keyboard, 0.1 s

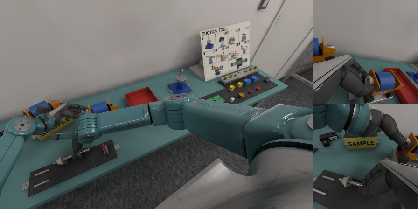R -329 552 233, -39 78 -49, -34 38 86, 0, tips 15 36 124, 16 55 126, 6 44 72. L -307 480 390, 82 49 31, 44 -19 -88, 13, tips 15 -27 124, 15 -66 125, 6 -45 62. Base. Head -33 48. Camera 585, 0 74 67, 100 0 0

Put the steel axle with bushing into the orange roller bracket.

R> r4 middle 0 0 -1 L> x13
